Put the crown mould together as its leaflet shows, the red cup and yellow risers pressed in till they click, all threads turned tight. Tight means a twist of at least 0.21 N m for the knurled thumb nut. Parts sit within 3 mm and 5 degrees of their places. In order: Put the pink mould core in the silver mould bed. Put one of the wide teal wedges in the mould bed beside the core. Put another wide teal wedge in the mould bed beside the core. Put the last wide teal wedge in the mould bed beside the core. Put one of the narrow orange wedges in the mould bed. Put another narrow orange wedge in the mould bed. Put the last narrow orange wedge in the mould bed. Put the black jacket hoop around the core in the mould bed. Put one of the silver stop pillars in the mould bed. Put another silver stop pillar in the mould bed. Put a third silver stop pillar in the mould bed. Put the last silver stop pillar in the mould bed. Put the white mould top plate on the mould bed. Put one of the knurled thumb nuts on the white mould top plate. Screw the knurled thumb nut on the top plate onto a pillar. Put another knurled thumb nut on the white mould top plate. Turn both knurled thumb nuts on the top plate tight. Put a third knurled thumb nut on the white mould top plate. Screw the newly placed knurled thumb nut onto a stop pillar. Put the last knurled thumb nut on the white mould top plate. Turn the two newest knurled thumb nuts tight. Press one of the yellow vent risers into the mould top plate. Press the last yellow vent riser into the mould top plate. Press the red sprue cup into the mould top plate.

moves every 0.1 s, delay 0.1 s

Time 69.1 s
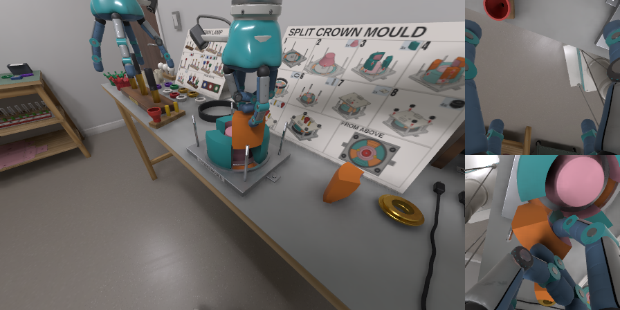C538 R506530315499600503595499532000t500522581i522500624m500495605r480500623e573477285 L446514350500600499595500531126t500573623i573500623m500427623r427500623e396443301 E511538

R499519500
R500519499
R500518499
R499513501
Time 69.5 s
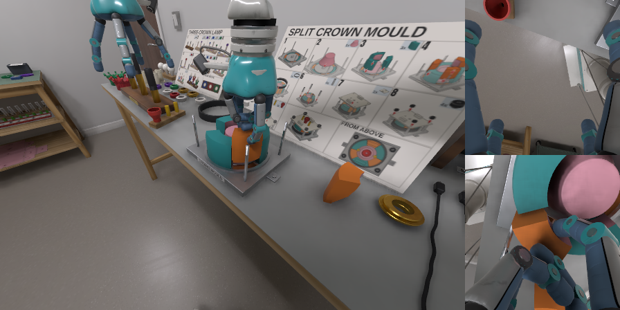C538 R506539315499600503595499532000t500522581i522500624m500495605r480500623e573482284 L446514350500600499595500531126t500573623i573500623m500427623r427500623e396443301 E511538

R499508501
R499505500
R500504499
R500503499
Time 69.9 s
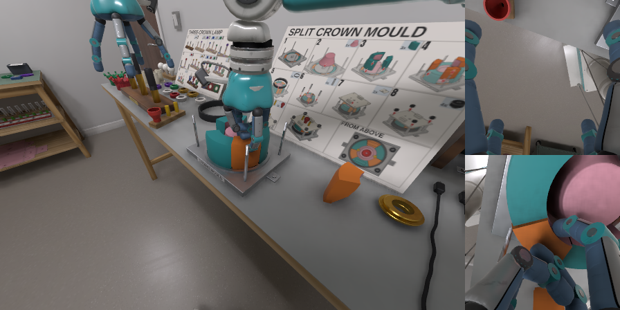C538 R506542316499600503595499532000t500522581i522500624m500495605r480500623e572483284 L446514350500600499595500531126t500573623i573500623m500427623r427500623e396443301 E511538

R500502499
hold
hold
Ri502500500r495500499
Rt500501502i504500500
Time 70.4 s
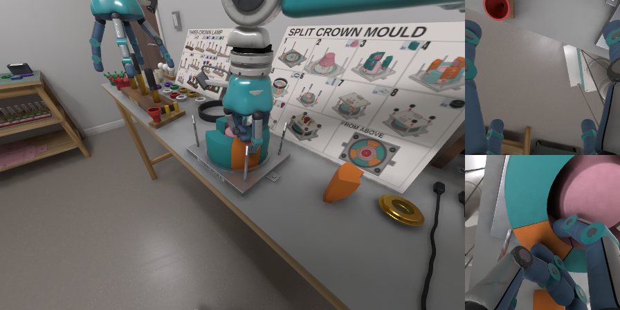C538 R506543316499600504595499532000t500522581i522500624m500495605r481500623e572484284 L446514350500600499595500531126t500573623i573500623m500427623r427500623e396443301 E511538

Ri505500500
Rt500501503r494500500
Rt500501504i503500501r493500501
Rt500501503i501500501r495500501
